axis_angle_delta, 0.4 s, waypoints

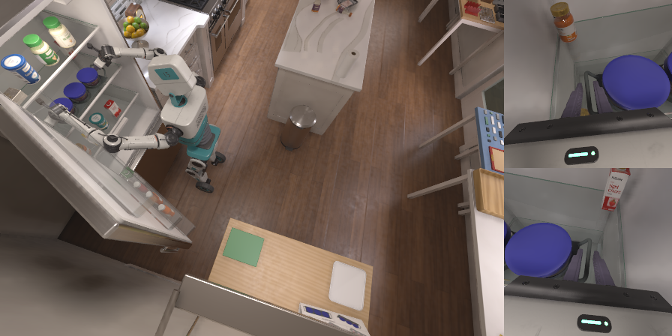R 718 -97 525, 72 0 -69, 0 -100 0, 26. L 726 366 525, 72 -1 -69, -2 -100 0, 26. Base. Camera -553 769 1704, 4 -38 -92, -96 -28 8

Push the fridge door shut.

right position: -2.0 0.0 1.0; rotation: -0.02 1.00 -0.01 1.1
left position: -1.9 -0.1 0.9; rotation: 0.00 1.00 0.00 1.2
base: 0.0 0.0 0.0
